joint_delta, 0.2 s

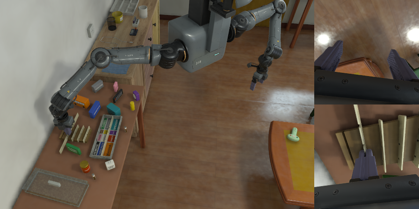R joints 69 119 -116 56 -56 31 77, -85 -835 707, 0 0 -100, 68 74 0, 1. L joints 64 97 -106 136 -56 -27 129, 187 399 626, 0 0 -100, -14 99 0, 94. Torso joints 461. Base. Camera 993 -909 1974, -57 35 -74, 55 84 -2

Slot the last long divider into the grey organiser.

R490504513503494501498499 B500500500
